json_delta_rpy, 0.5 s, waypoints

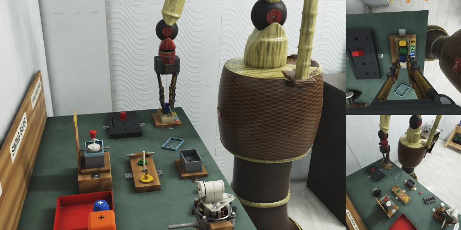R 406 -18 89, 1 0 -100, -100 -7 -1, 20. Camera 558 1353 605, -12 -92 -38, -99 13 0

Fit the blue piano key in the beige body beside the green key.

{"arm": {"position": {"x": 0.0, "y": 0.0, "z": -10.0}, "rotation": {"roll": -0.2, "pitch": 0.3, "yaw": 0.3}, "grip": 0.00}}
